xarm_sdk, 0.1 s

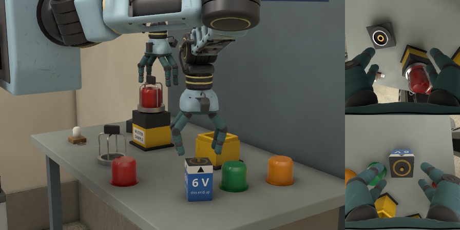R 349 -201 121, 0 0 -100, -91 42 0, 65, tips 19 -41 131, 19 41 131, -19 41 131, -19 -41 131. L 530 295 186, 0 0 -100, 32 -95 0, 98, tips 19 57 131, 19 -57 131, -19 -57 131, -19 58 131. Base. Camera -269 -1104 453, 51 83 -23, 85 -52 0
right.set_servo_cartesian([349.0, -200.9, 120.6, 179.9, -0.1, -114.8])
right.set_gripper_position(498)
right.move_thumb(18.6, -41.1, 131.4)
right.move_index(18.6, 40.5, 131.5)
right.move_middle(-18.6, 40.5, 131.5)
right.move_ring(-18.6, -41.3, 131.5)
left.set_servo_cartesian([529.8, 294.9, 185.6, 179.9, -0.1, 18.7])
left.set_gripper_position(748)
left.move_thumb(18.6, 57.2, 131.2)
left.move_index(18.6, -57.3, 130.9)
left.move_middle(-18.6, -57.3, 130.9)
left.move_ring(-18.6, 57.6, 131.0)
base.move(0.0, 0.0, 0.0)

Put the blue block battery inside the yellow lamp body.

right.set_servo_cartesian([348.9, -201.1, 119.2, 180.0, 0.0, -114.1])
right.set_gripper_position(506)
right.move_thumb(18.6, -41.8, 131.6)
right.move_index(18.6, 41.1, 131.4)
right.move_middle(-18.6, 41.1, 131.4)
right.move_ring(-18.6, -41.9, 131.4)
left.set_servo_cartesian([520.6, 349.8, 134.0, 179.9, 0.0, 23.7])
left.set_gripper_position(752)
left.move_thumb(18.6, 57.3, 131.5)
left.move_index(18.6, -58.1, 131.3)
left.move_middle(-18.6, -58.1, 131.3)
left.move_ring(-18.6, 57.2, 131.3)
base.move(-0.1, 0.0, 0.0)
